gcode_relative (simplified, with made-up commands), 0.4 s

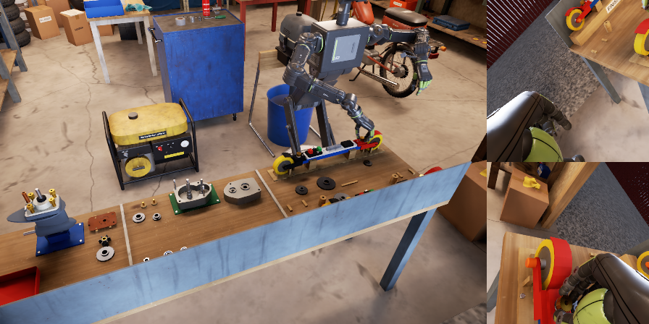R 531 -132 105, 0 0 -100, 56 83 0, 17, tips 15 30 125, 21 63 126, 3 62 126, -13 61 122, -27 63 109. L 400 286 224, 0 -1 -100, -96 27 0, 23, tips 15 -21 125, 15 -73 126, 6 -43 74, -10 -40 66, -21 -39 59. Base. Camera 1605 -1225 1089, -71 30 -64, 37 93 1

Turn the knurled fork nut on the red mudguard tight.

T1 G91 G1 X0.0 Y0.0 Z0.0 A0.0 B0.0 C0.0 S0.1
T1 M100 (thumb) 0.0 7.4 -2.9
T1 M100 (index) -0.6 -5.3 -1.9
T1 M100 (middle) 0.4 -0.7 -0.8
T1 M100 (ring) 0.0 -4.2 0.0
T1 M100 (little) 0.0 -3.9 0.0
T2 G91 G1 X0.0 Y0.0 Z0.0 A0.0 B0.0 C0.0 S22.4
